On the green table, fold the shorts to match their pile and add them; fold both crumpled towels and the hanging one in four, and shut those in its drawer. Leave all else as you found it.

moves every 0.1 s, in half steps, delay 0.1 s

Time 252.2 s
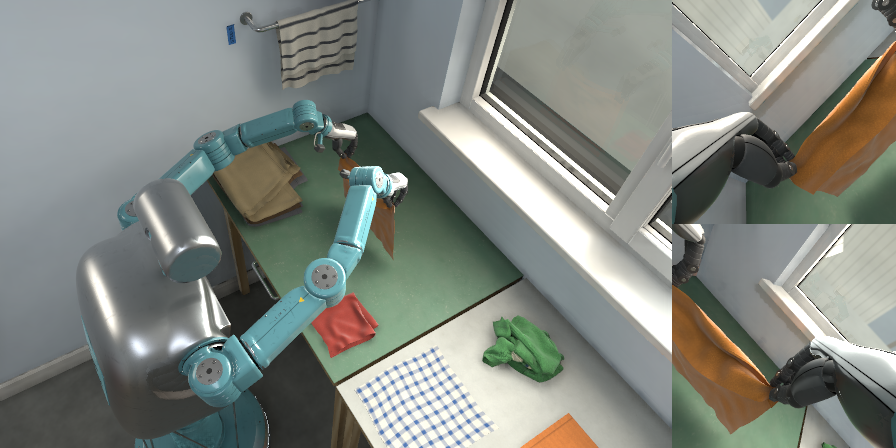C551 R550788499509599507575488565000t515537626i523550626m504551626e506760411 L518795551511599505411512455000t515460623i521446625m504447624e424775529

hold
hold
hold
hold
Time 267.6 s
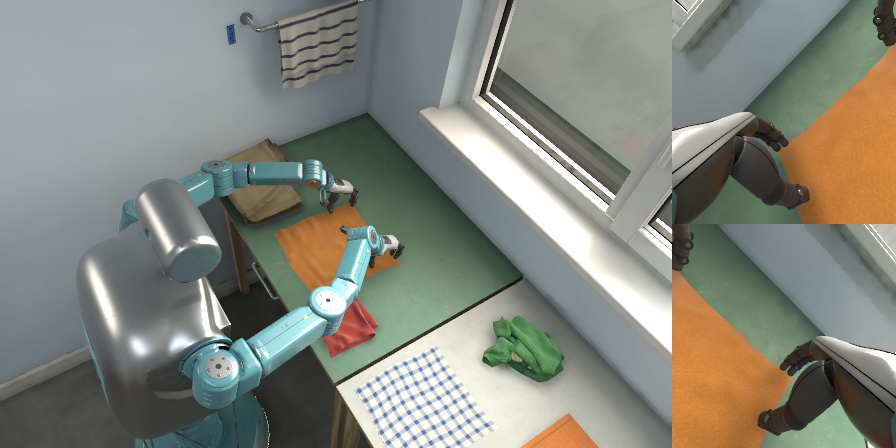C551 R548849492500600500583499555067t515506624i521586625m504588625e508789409 L515849545500600500414500449065t515493624i522414626m504411626e421798526

R452486478499504502500 L454488476500496500500
R449494476499504502500 L450494474e450496524
R448500478 L450500474499498502500
R447506479 L450506474
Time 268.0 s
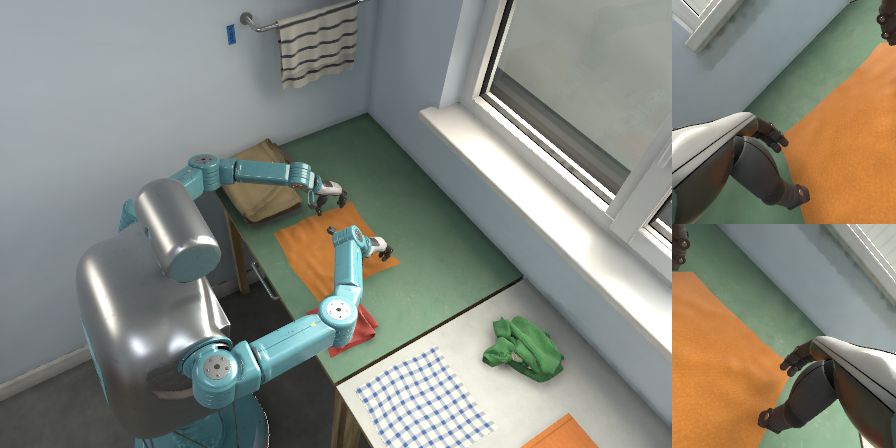C551 R538847487501600500585499553065t515507625i521587625m504587625e514787401 L505847540500600501415501447064t515493624i522414626m504413626e411798530

R451514480 L453514474
R461522483 L461522479
R472526488 L473526486
R484528492 L486528492
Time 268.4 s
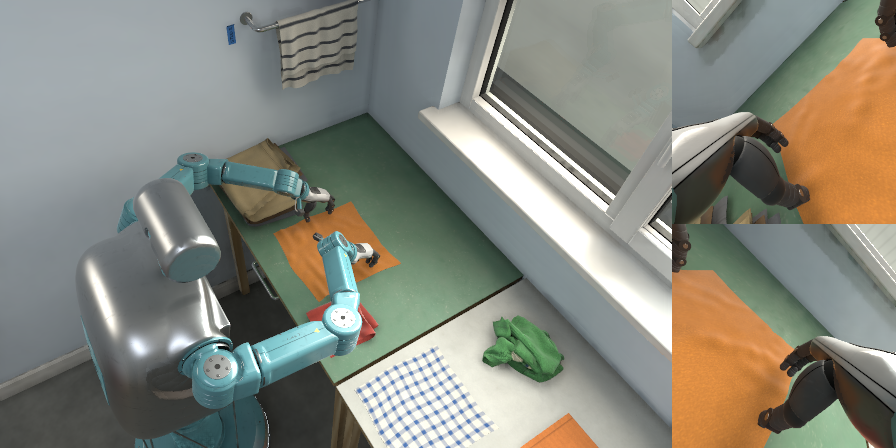C551 R529851484500600500585500553065t515507625i521587625m504587625e515790398 L497851535500600500415500447064t515493624i522414626m504413626e403800532

R493524496e499506502 L495524497
L498514499
hold
hold
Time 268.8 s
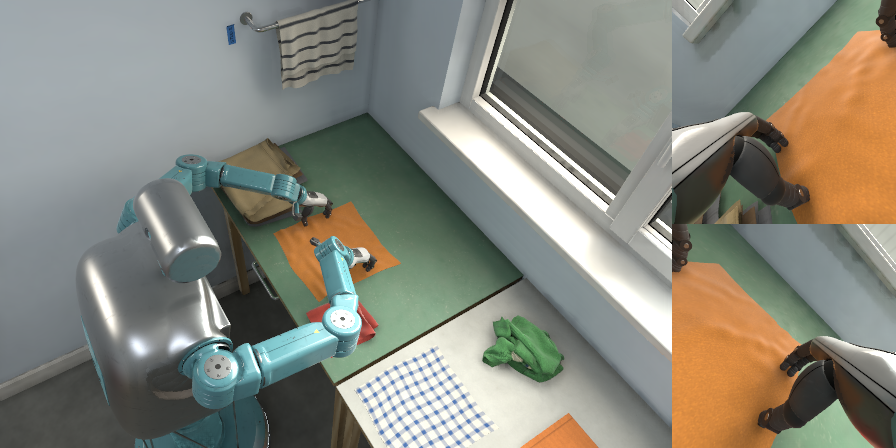C551 R528854483500600500585500553065t515507625i521587625m504587625e515790398 L496854535500600500415500447064t515493624i522414626m504413625e403801531

Ri500498500m500498500 Lt500498500m500502500
Rt500506499i500492500m500493500 Lt500492500i500506500m500507500
Rt500510500i500487500m500488500 Lt500487500i500510499m500512500
Rt500511500i500488500m500488500 Lt500488500i500510499m500512500
Rt500511500i500488500m500488500 Lt500490500i500511500m500512500
